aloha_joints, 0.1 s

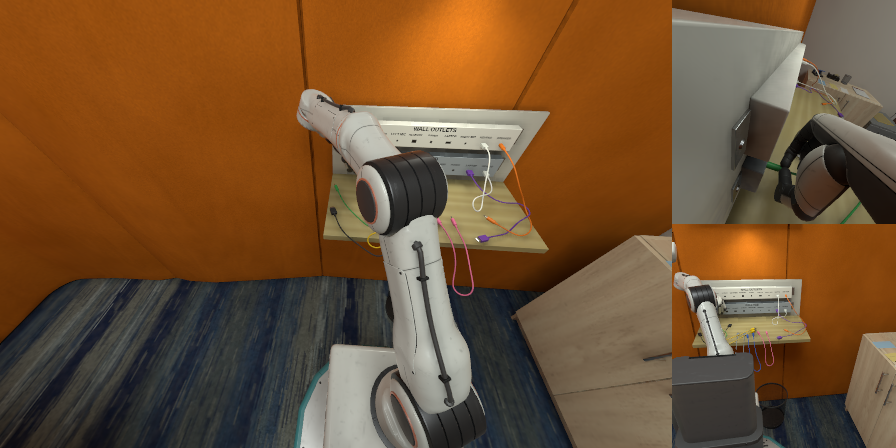R joints -24 33 68 -73 107 97, 712 118 937, 28 -3 -96, -13 -99 -1, 0, tips 22 58 155, 26 77 157, 9 64 92, -15 60 82, -31 59 74. Torso joints 353. Base. Camera 17 162 1418, 67 4 -74, 7 -100 0
[-0.421, 0.568, 1.193, -1.271, 1.869, 1.700, 0.00, 0.022, 0.058, 0.155, 0.026, 0.077, 0.157, 0.009, 0.064, 0.092, -0.015, 0.060, 0.082, -0.031, 0.059, 0.074, 0.353, 0.000, 0.000, 0.000]

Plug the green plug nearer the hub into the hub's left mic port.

[-0.417, 0.579, 1.175, -1.277, 1.865, 1.690, 0.00, 0.026, 0.071, 0.147, 0.029, 0.062, 0.149, 0.009, 0.064, 0.092, -0.015, 0.060, 0.082, -0.030, 0.058, 0.075, 0.353, 0.000, 0.000, 0.000]
